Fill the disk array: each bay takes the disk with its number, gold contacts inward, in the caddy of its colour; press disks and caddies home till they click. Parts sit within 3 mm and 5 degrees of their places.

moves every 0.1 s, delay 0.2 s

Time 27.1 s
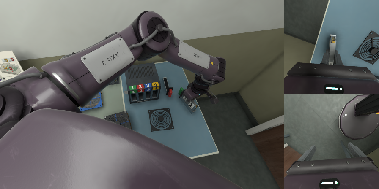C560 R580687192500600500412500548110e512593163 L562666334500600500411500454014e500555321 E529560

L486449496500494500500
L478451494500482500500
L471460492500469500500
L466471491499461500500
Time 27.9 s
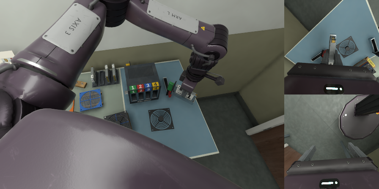C560 R580687192500600500412500548110e512593163 L546636330500600500452500412014e477538334 E529560

L466498490500456500500e473496505
L466501489499455500500e473498504
L466502490500455500500e474502503
L466502491500456501500
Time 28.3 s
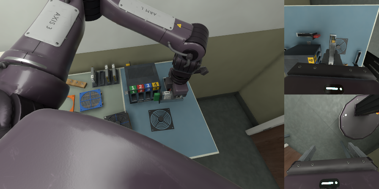C560 R580687192500600500412500548110e512594163 L531635326501600500516500401014e463537338 E529560

L466503491499456501500
L465505491500456500500
L464508491500456500500
L463512491500457500500e468512497
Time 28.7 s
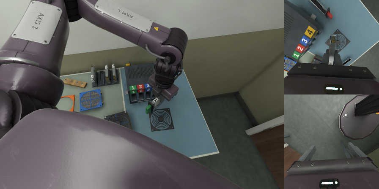C560 R580687192500600500412500548110e512594163 L518636323500600500569500427014e450540340 E529560

L462517493500459500500e466511495
L466528497500466500500
L473536500499474501500
L481535503499485501500
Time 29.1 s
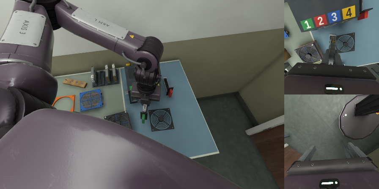C560 R580687192500600500412500548110e513594163 L500642319500600501600500492014e435545338 E529560

L488529503500495500500
L494515501
L498503499
L500498499
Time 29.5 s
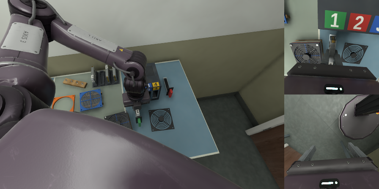C560 R580687192500600500412500548110e513594163 L492656320499600500598501518014e429553337 E529560

hold
hold
hold
hold
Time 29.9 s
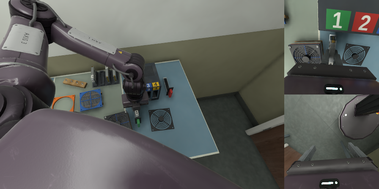C560 R580687192500600500412500548110e513594163 L491658320500600500599500517014e428554337 E529560

L501498499
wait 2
L500499499
hold
L499499502
L498499509
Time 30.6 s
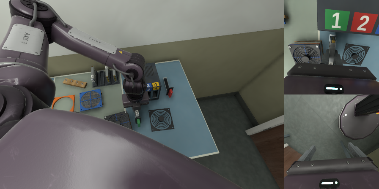C560 R580687192500600500412500548110e513594163 L491658320500600500599500517014e429554337 E529560

L497499515
L496499518
L496498521
L495499525501499500500
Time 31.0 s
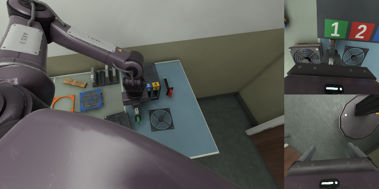C560 R580687192500600500412500548110e513594163 L490659324500600500599500517014e427554336 E529560

L496499520
hold
L500498501
L500498499
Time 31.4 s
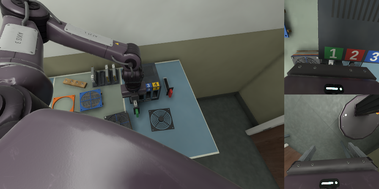C560 R580687192500600500412500548110e513594163 L489659333500600500598500518014e425553335 E529560

hold
L500500499500500500510
L500500499500500500508
hold
hold
